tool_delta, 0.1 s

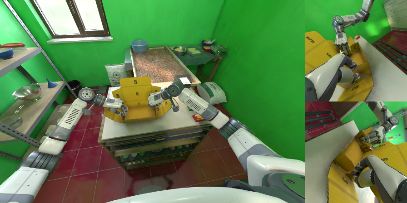R 7 517 457, -6 92 38, -98 0 -17, 0, tips 15 39 124, 23 51 125, 6 51 124, -10 42 56, -22 41 51. L -185 514 386, 28 96 -1, -95 27 -16, 0, tips 15 -41 124, 24 -54 126, 6 -55 126, -10 -42 56, -22 -42 51. Base. Head -9 46. Camera 572, 0 72 70, 100 0 0

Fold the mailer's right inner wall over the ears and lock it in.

R501499505500501500501t508521491i498490496m499492496r500500500l501500501 L491503511504509497500t501485495i498509497m500507496r500500500l500500500 B500500500 E501500
